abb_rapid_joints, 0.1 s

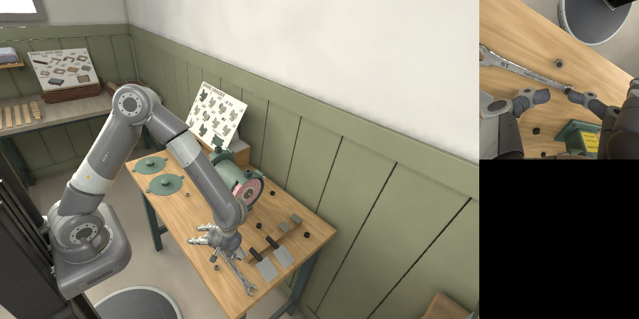R joints -7 33 -51 121 31 61 153, 438 -211 64, 5 18 -98, -45 88 14, 29, tips 0 -27 158, 30 125 157, 0 25 160, -30 124 157. Torso joints 759. Base. Camera 125 -645 882, 52 62 -58, 79 -61 5
MoveAbsJ [-7.3,33.5,-50.6,121.4,30.6,60.8,152.8], vmax, fine, tool0;
g_MoveTo 29.0;
Set_thumb [0.0,-27.3,157.6];
Set_index [30.3,124.6,157.1];
Set_middle [0.0,25.0,160.0];
Set_ring [-30.3,124.4,157.0];
Set_torso [758.9];
Set_base [0.0,0.0,0.0];

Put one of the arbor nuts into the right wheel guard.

MoveAbsJ [-13.7,34.8,-54.8,126.3,33.6,52.0,158.6], vmax, fine, tool0;
g_MoveTo 28.6;
Set_thumb [0.0,-27.6,157.2];
Set_index [30.3,124.1,157.0];
Set_middle [0.0,24.6,159.9];
Set_ring [-30.3,124.5,156.9];
